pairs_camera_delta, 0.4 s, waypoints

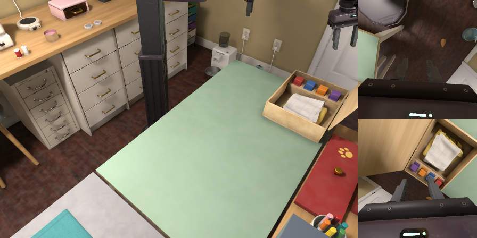R 571 -259 883, 24 74 63, -97 13 21, 45. L 370 -563 1340, 7 71 70, 41 -66 63, 41. Base. Camera 759, -1 -70 -72

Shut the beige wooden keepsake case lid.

R: position x=+9 y=-7 z=-43 rotation rx=+3.8 ry=+9.9 rz=+6.8 | L: position x=+0 y=+0 z=+0 | base forward=+0 left=+0 turn_left=+0.0
